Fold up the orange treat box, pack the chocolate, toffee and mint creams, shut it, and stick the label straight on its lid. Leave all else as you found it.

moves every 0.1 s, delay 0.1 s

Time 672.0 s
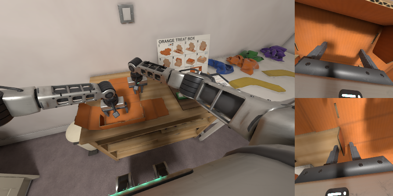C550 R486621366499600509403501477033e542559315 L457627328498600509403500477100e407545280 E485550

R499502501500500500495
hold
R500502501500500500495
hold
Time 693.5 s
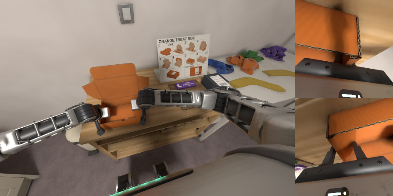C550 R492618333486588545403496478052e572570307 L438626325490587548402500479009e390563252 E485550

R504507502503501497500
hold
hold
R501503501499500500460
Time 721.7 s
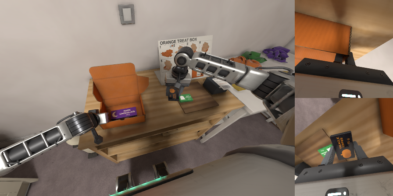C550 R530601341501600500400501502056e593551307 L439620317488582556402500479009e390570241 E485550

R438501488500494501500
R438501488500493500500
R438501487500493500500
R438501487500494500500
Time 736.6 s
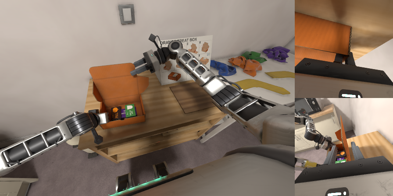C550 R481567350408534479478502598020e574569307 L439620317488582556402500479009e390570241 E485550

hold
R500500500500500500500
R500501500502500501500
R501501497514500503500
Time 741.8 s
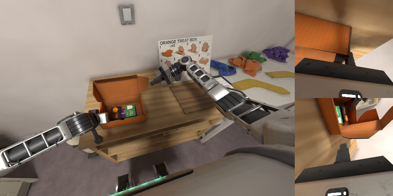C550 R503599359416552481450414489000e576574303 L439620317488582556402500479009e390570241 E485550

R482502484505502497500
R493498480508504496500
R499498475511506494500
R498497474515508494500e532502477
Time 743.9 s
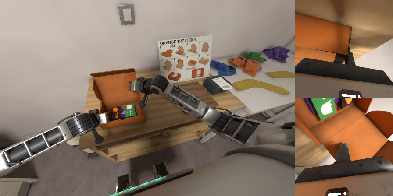C550 R476596349435558549424447462000e573586291 L439620317487582556403500478009e390570242 E485550

hold
R508501486500500500500
R517502473497498501500
R526504475489494505500
R531505483484491506500
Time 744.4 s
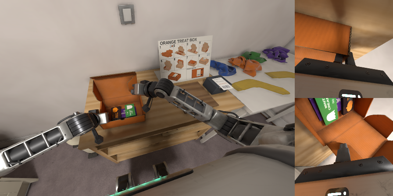C550 R481596342433558546426445462000e578587287 L439620317487582556402500478009e390570242 E485550

R531505481490497497500
R525503475500502486500
R514495475507498477500
R504485479510490472500
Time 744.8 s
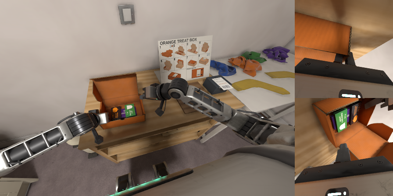C550 R493597333438569538422449464000e591581285 L439620317487582556402500478009e390570242 E485550

R496474485509481471500
R492468488506474470500
R490465490505471470500
R488463492504470470500e451457547
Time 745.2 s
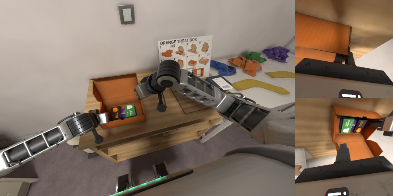C550 R491583326463587531427494431000e574570306 L439620317487582556402500478009e390570241 E485550

R481462499500468473500e454441544
R474462506496466476500e458426537
R472462509494465478500e460419526
R471463512494466480500e458422513
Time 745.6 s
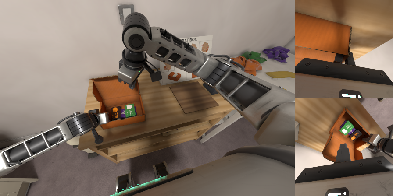C550 R481567327487598516472511405000e555540322 L439620317487582556402500478009e390570242 E485550

R472473521494471485500e461438502 Le501502497
R472485529494476491500e465455495
R474494535494480496500e464476493
R474497536494483498500e460490490
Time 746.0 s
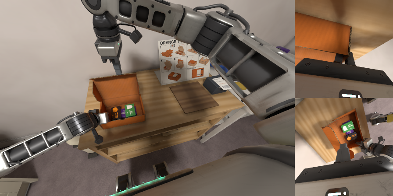C550 R469558338499600504511504401000e538520321 L439620317487582556402500478009e390571241 E485550

R482500525496488499500
R493502511
hold
hold
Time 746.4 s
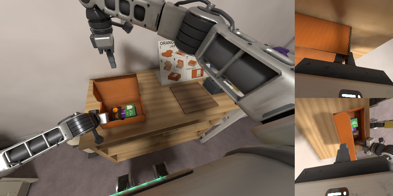C550 R465558344500600500522500402000e530519318 L439620317487582556402500478009e390571241 E485550

hold
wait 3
R500502501
hold
hold
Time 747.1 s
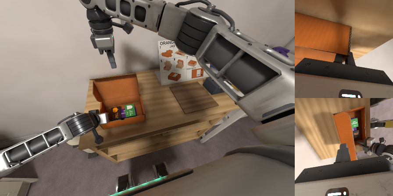C550 R465559344500600500522500402000e531519319 L439620317487582556402500478009e390571241 E485550

R499506502500500500540 L501505500500501500517
R499511504500500500540 L502499499500500500500
R499513505499500500534 L503487492
R499513502 L504472484
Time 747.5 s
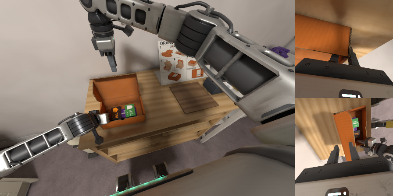C550 R465562345500600500521500402050e531521318 L440620316487582556403500478026e390570241 E485550

R500516497 L503467479500501499500
R501521494 L498468480499501498500
R502524494 L482474485496502492500
R501525494 L466481490493504486500
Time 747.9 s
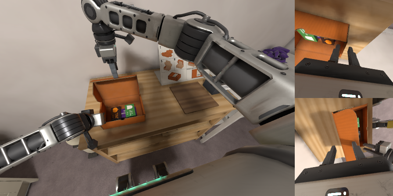C550 R465570344500600500522500402050e532526319 L440606308491583555402503479026e383563235 E485550

R502525491499499499500 L459483492492505483500
R503524488497499499500 L461483493494505483500
R504522483494500499500e506511501 L476488497497503489500
R505520478494500499500 L492496500
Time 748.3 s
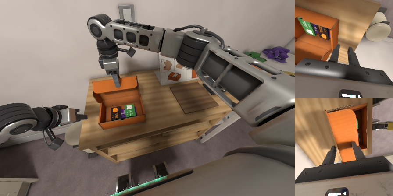C550 R466578340501600497522497403050e534531320 L425600304512587547404522484026e375547221 E485550

R505518476502500500500
R505517477511500502500 L500501500
R505518479517500504500
R505520481520500504500
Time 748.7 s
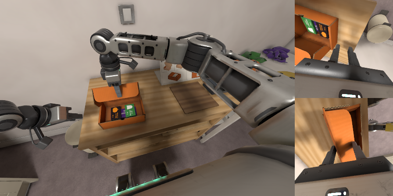C550 R468586329499600504522504403051e541535321 L423598304515587546404525485026e374545219 E485550

R504521483522500504500
R504522485522500505500
R503523487521500505500
R503523489520500504500
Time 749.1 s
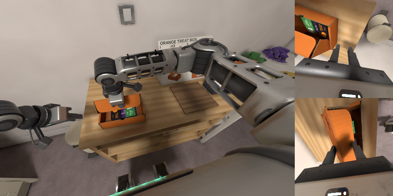C550 R470593323493594532521533408051e544537321 L423598304515587546404525485026e374545219 E485550

R502522491518500504500
R501520494514500503500e489511496
R500516497504500501500e495506498
R500511499495500499500
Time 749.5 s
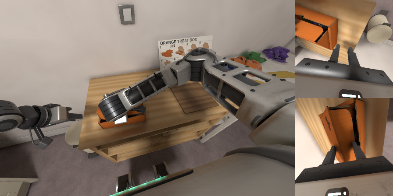C550 R471602318488582556518557420051e540542320 L423598304515587546404525485026e374545219 E485550

R500506501494500499500
R500503501
hold
hold
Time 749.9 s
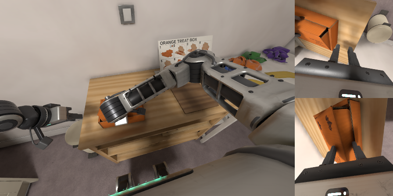C550 R471605318488584552518554418051e541543320 L423598304515587546404525485026e374545219 E485550

R501502498488500497511
R502503495477500494500
R502502494474500494500
R501502494474500494500
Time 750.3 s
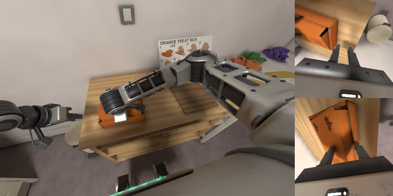C550 R471605317492592538520538410062e543543320 L423598304515587546404525485026e374545219 E485550

R501501496474500494500
R500500497474500495500
R500502498474500495500
R500503499477500495500
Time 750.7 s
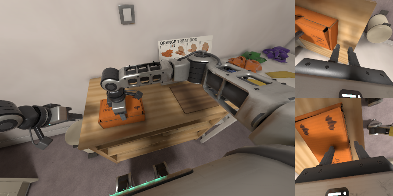C550 R472606315501600494522494403062e542546319 L423598304515587546404525485026e374545219 E485550

R500506499485500496500
R500509499493500498500
R500507500
hold
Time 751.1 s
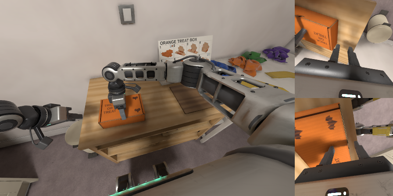C550 R472608315505597475521474406062e540548318 L423598304515587546404525485026e374545219 E485550

hold
R500488500500500500464
R502475500502500500500e504484505
R513477505513499503500
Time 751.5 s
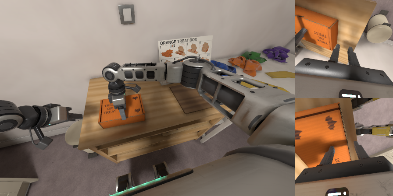C550 R472604315505597475521475406032e540545319 L423598304515587546404525485026e374545219 E485550

R526488510525499506500
R533494512532500508500
R535495512535500508500
R535495511536499508500
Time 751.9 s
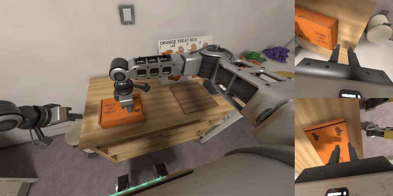C550 R481599318498600507522508403026e554540321 L423598304515587546404525485026e374545219 E485550

R535494511536499508500
R535492511536499509500
R536491511536499509500
R539491511533499508500
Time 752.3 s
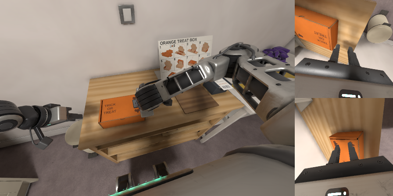C550 R499596324484576563518565426026e573540319 L423598304515587546404525485026e374545219 E485550

R544493510529499507500e538505487
R554498511520499504500e552496478
R563502512511500502500e567488464
R568504513507500502500e574482448
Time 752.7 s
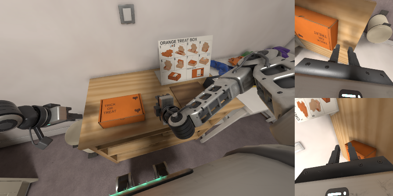C550 R520594328478548585512588454026e596539309 L423598304515587546404525485026e374545219 E485550

R568504512507500502500e571480436
R567505511507500501500
R565505511506500501500
R566505511506500502500e535494418
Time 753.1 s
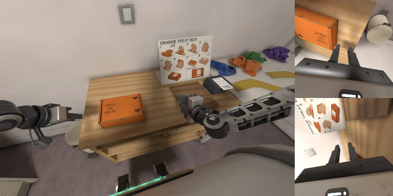C550 R546596333477539589509592462026e618533287 L423598304515587546404525485026e374545219 E485550

R568505511507500502500e520489436 Le500499501
R570506511506500501500e509484460 Le500500501
R570506511506500500500e502483479
R569504512507500501500e501489491
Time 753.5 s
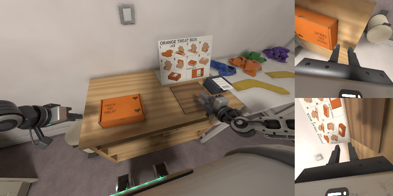C550 R575599338476530592507595471026e628528259 L423598304515587546404525485026e374545219 E485550

R567505512506500502500
R561508514504500502500
R555510516503500501500
R550513517
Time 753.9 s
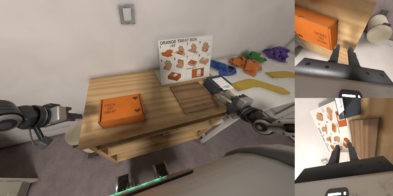C550 R607602344475521594506598479026e628527260 L423598304515587546404525485026e374545219 E485550

R547515517
R547515518
R545514518
R528509512
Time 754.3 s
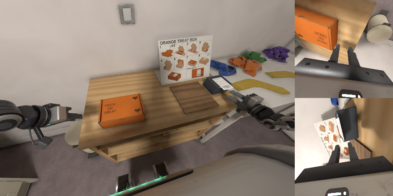C550 R626607351474521594506598480026e626532269 L423598304515587546404525485026e374545219 E485550

R510504504
R502500501
hold
hold
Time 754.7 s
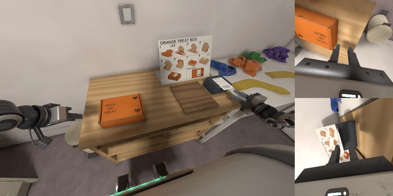C550 R633610354475521594506598480026e624536274 L423598304515587546404525485026e374545219 E485550

hold
R500499499
hold
hold
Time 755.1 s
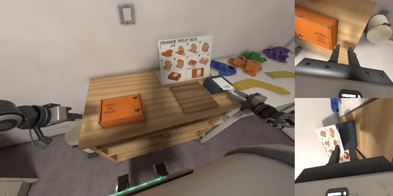C550 R633609354475521595506598480026e624536274 L423598304515587546404525485026e374545219 E485550

R500499500
hold
hold
R498500508
R496500516
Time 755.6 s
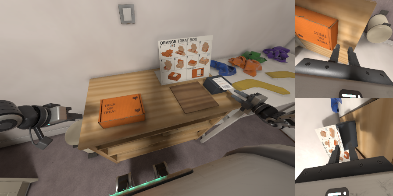C550 R633609354475521595506598480026e624536274 L423598304515587546404525485026e374545219 E485550

R495499519
R495499518500499500500
R495499518
R495500517
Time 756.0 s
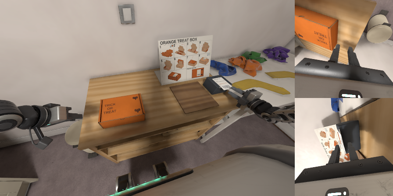C550 R631609362474521594506598480026e622538277 L423598304515587546404525485026e374545219 E485550

R497500511
hold
hold
hold
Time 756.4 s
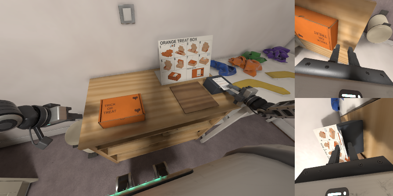C550 R630609366474521594506598480026e621539279 L423598304515587546404525485026e374545219 E485550

R500500500500500500474 L500500500500500500509
hold
hold
hold
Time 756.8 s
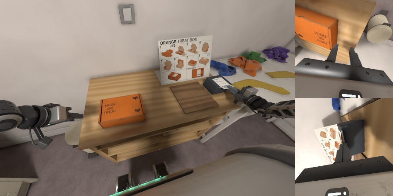C550 R630608366474520594505598481000e621539279 L423598304515587546404525485035e374545219 E485550

R500500499
R500495498
R500487497
R501481494
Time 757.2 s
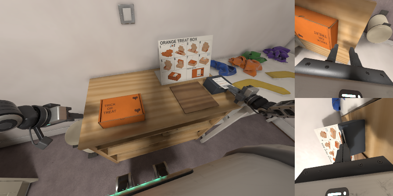C550 R630605365474521594506598480000e623536276 L423598304515587546404525485035e374545219 E485550

R499479492
R493480490
R481482487
R466486482500501500500
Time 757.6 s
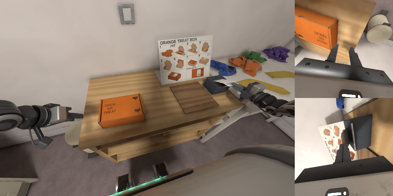C550 R626597361474521594506598480000e627530266 L423598304515587546404525485035e374545219 E485550

R455490479
R452491479
R448493481
R442497484
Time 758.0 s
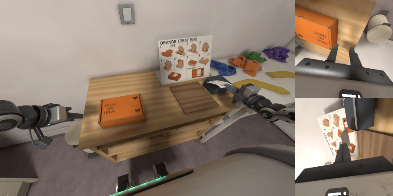C550 R609593353476521595505598480000e628525258 L423598304515587546404525485035e374545219 E485550

R437500486500500500500
R435501486
R435501486500500500500
R435501486
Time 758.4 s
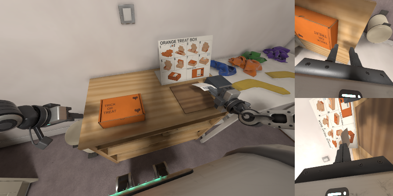C550 R578593346476521595505598480000e627528262 L423598304515587546404525485035e374545219 E485550

R436501487
R436501487500501500500
R436500487e475530552 L505497507498500500500
R436500486e466533554 L515491520494500500500e506514535
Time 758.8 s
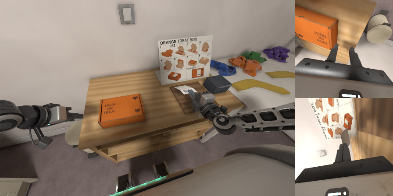C550 R550593340477521595504598479000e620539281 L424597305515588545404524484035e375546221 E485550

R436500487e456536552 L522486529491500499500
R436501487e447539547 L524485532491501500500
R436500486e441540539 L524485531491501500500
R436500486e436539530 L523485531491501500500
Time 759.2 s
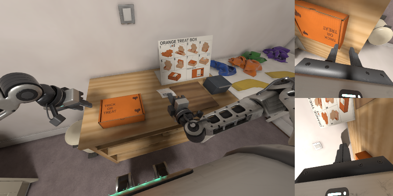C550 R522593334477521595505598479000e598555302 L433591318516593533404523482035e381552244 E485550

R436500486500501500500e432536523 L523486530491501500500
R435500486e430532515 L524488529491501500500
R435500486e435533501 L525495524492500502500
R435500485e442539485 L527506517493500504500
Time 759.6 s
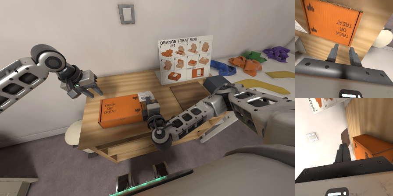C550 R494593328478521595505598479000e569570308 L444587331515597520404519480035e393551264 E485550

R441502486e451539474 L528513512494500505500
R450506489e457527477 L527516510494500505500
R465510492 L527516510494500505500
R484515494 L528515511494500505500
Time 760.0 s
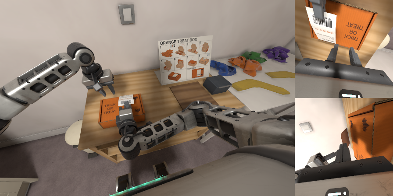C550 R472596323479521595505598479000e550582299 L456593336508599510403510479035e406552276 E485550

R498517495 L528514511494500506500
R502516495 L528515510493500506500
R502515495500500500500 L521512508495500504500
R501514494 L510505504
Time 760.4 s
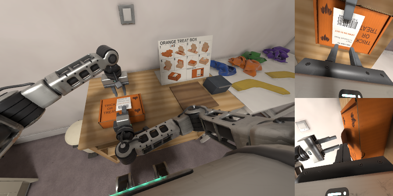C550 R472603320478521595505598479000e550585296 L467599340500600500402500478035e421551285 E485550

R500510495
R501505498
R501501500
hold
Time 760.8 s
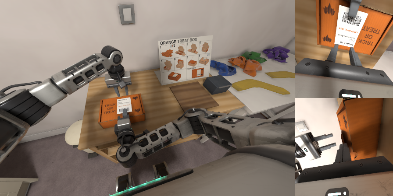C550 R472606319478521595505598479000e550586295 L468600340500600500402500478035e422551285 E485550

hold
L500509500
L500517500
L500520500
L500518500
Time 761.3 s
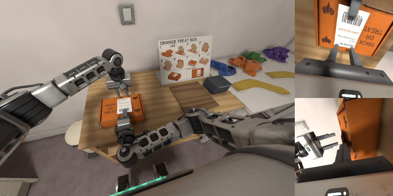C550 R472606319478521595505598479000e550586295 L468604340500600500402500478035e422554284 E485550

L500514500
L500509500
L500506500
L500506500
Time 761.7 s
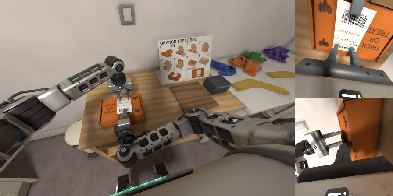C550 R472606319478521595505598479000e550586295 L468610340500600500402500478035e423556283 E485550

hold
R500501500
hold
hold
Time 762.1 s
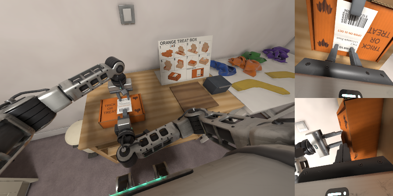C550 R472606319478521595505598480000e550586295 L468610340500600501402500478035e423556284 E485550

R500499499500500500512
R500498498
R500497497
R501497495
